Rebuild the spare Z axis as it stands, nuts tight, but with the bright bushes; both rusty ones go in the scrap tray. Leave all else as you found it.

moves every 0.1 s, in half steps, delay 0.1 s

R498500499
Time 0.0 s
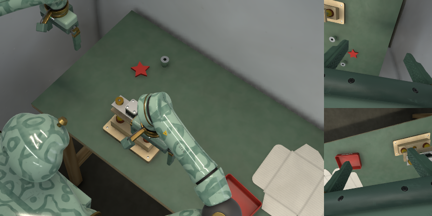C559 R508807399500600500422500562110e548774342 L438810494499600500422499562110e371777478

B501499505
L498498499 B504495518
R500498500 L498498499 B508490535
B512486551
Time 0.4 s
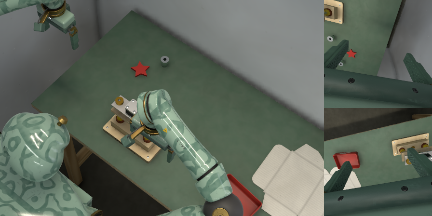C559 R508807403500600500419500558110e551774349 L433810495499600500419499558110e367777476

B515483562
B516482568
B516482567
B515484562
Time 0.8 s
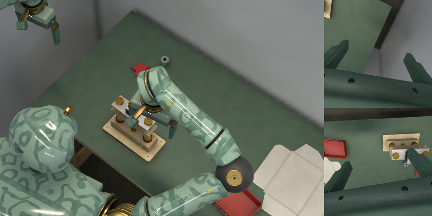C559 R507807421500600500409500542110e559774375 L416810497499600500409499542110e355777465

B512486552
B508490538
B505494520
hold
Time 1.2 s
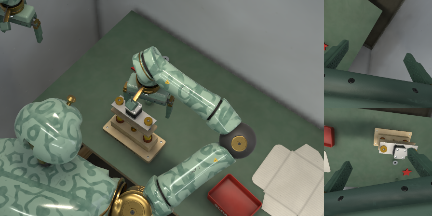C559 R504807431500600500405500531110e561774392 L405810496499600500405500531110e348777458

hold
hold
hold
hold
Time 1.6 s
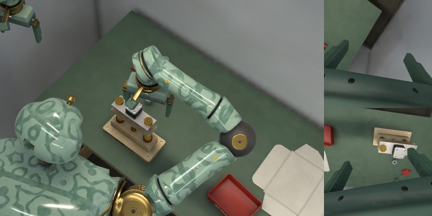C559 R504807431500600500405500531110e561774392 L405810496499600500405499531110e348777458

R501500498500504500497 L501500498500504500497
R506502495500524500500 L512502494500522500500
R513506492500552500491 L525506486500544500494
R523512490500584500500 L544512478500576500500
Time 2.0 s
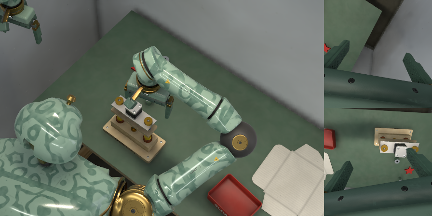C559 R506807430500600500412500548100e562775391 L407810495499600500411500545101e349778459

R528516486500606500493 L558518473500604500494e532518524
R532516484500618500500 L566520472500618500500e536520525
R533516482500620500494 L567520470500620500494e539520524
R532516484500620500500 L566520469500620500500e545516524
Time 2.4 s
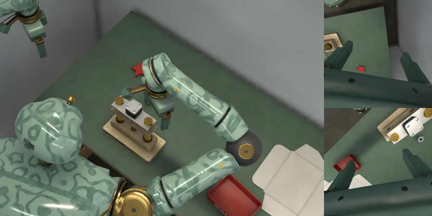C559 R511810428500600500465500594087e565779388 L419814490499600500461500592089e354781463

R532516484500620500493 L566518469500620500493e548518523
R530518483500620500500 L566520469501620498500
R530518483500620500493 L566520469501620498494e553520520
R531516486498620499500 L566520469500620500500e552510514
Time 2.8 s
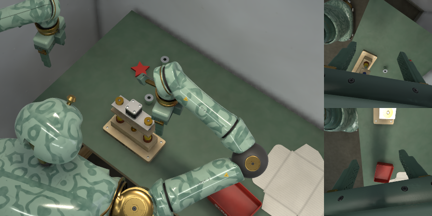C559 R519815424500600500558500581073e571787381 L434819483500600500556500583076e367786469

R532516484498620499493 L566518469500620500494e558512513
R532516484500620500500 L566520469500620500500e558522513
R530516483500620500493 L566520469500620500493e560520510
R530516483500618500500 L566520469500620500500e560520507
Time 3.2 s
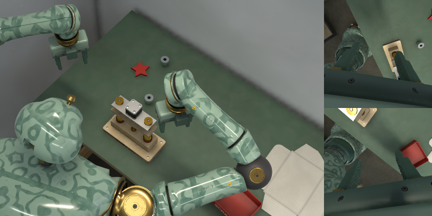C559 R526818421500600500600500507059e574793375 L448823477499600500600501510063e380790471

R532516484498620499494 L564520471500620500494e564524505
R531516486498620499500 L564518471501620498500e563524502
R531516486500620500493 L566520469500620497494e561522498
R530516483500620500500e507512460 L566520469498620499500e565518494
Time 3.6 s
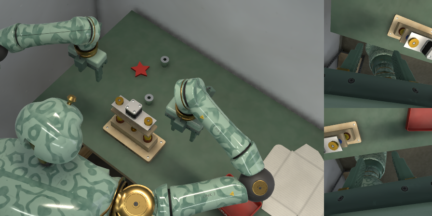C559 R532822418500600500569500428046e576798369 L462827470500600500571500430051e394794472

R530516483498616499496e506508459 L566520469500620500494e569526492
R524514488498596499500e503510470 L566518469501620498500e568526489
R516510492500570500500 L563518472501614498497e561520486
R509504494500538500500 L548514479500592500500e551516486
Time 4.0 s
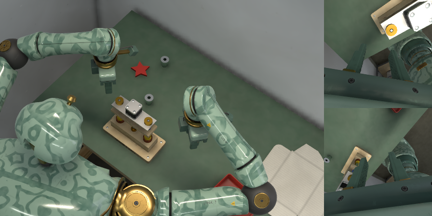C559 R538825416500600500506500400042e577800362 L476832464500600500493500400042e408798469

L533510482500564500500
L517504490501534498500
hold
hold
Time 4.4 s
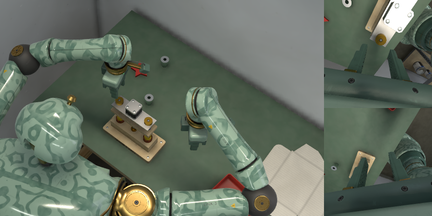C559 R538825415500600500500500400042e577800362 L481833462500600500463500407042e413801468

hold
L498500499
hold
L500510497500504500500
L500526493499510502500
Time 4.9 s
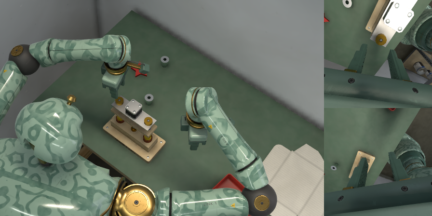C559 R538825415500600500500500400042e577800362 L481834462500600501463501407042e413802468

L502546491499516502496
L502560491500520500500
L502562491500518500500
L501548496
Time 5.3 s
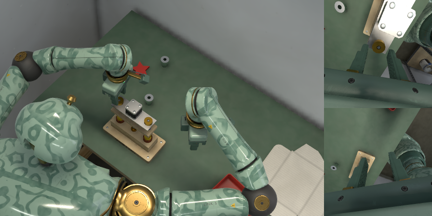C559 R538825415500600500500500400042e577800362 L481845460500600500451500413038e413813467

L500530497
hold
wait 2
L500500500
L500496500500500500462
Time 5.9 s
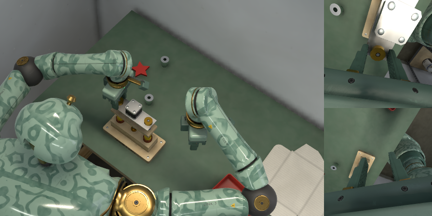C559 R538825415500600500500500400042e577800362 L482848460500600500451500413038e413816467

hold
hold
hold
L500496500500492500500
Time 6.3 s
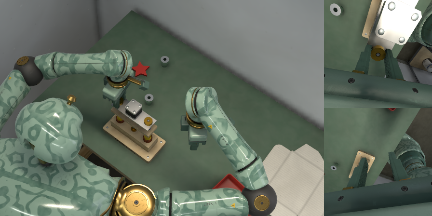C559 R538825415500600500500500400042e577800362 L482848460500600500450500413026e413815467

L500496500500450500500
L500496500500404500500
L500496500500380500500e488458506
L500496500501376498500
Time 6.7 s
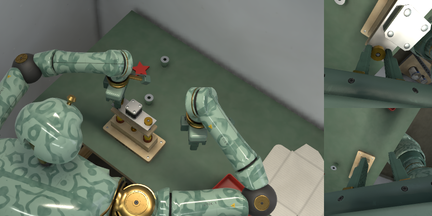C559 R538825415500600500500500400042e577800362 L482848460500600500494500400025e412809468

L500496500500376500500
L500496500500378500500
L500496500500378500500
L499496502500378500500
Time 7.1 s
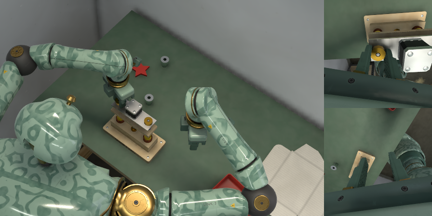C559 R538825415500600500500500400042e577800362 L482848460500600500574500433025e410799468

L499496502500376500500
L500496503500376500500
L500494503500378500500
L500494503500376500500
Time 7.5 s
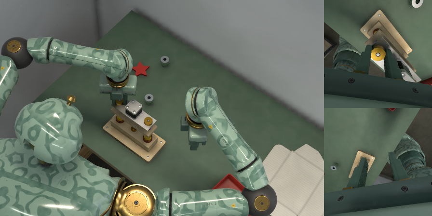C559 R538825415500600500500500400042e577800362 L482848460500600499599500516025e410789467

L500494503500376500500
L500494503500376500500
L500494503500378500500
L500494503500378500500
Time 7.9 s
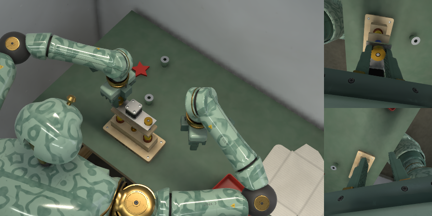C559 R538825415500600500500500400042e577800362 L482848460500600499549500587025e410780463

L500494503500378500500e513446470
L500494503500376500500
L500494503500376500500e508468479
L500494503500376500500e504486491
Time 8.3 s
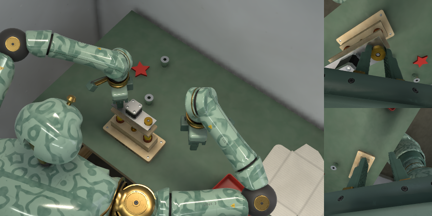C559 R538825415500600500500500400042e577800362 L482848460500600500462500593025e412771458

L500494503500378500500e502496497
L500494503500378500500e501498498
L500494503500378500500e500500500
L500494503500384500510e500500500
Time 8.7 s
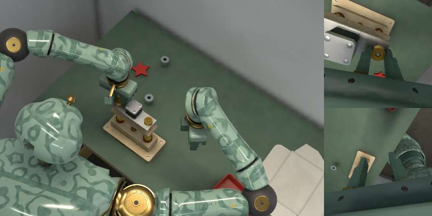C559 R538825415500600500500500400042e577800362 L481848460500600500404500529025e413770458

L500494503500426500500
L501496498498472499500
hold
L500500497500508500500
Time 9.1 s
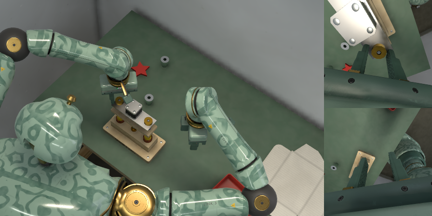C559 R538825415500600500500500400042e577800362 L482848460500600500401500485035e413770457

L498500499502550501500
L498500499500596500500
L498500499500620500500
L498500499500622500500
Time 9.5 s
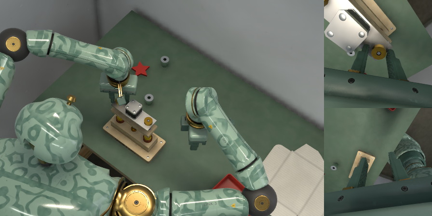C559 R538825415500600500500500400042e577800362 L482848460500600500405500530035e411776462

L498500499502622501500
L500500500502624501500
L500500500500622500500
L498500499500622500500
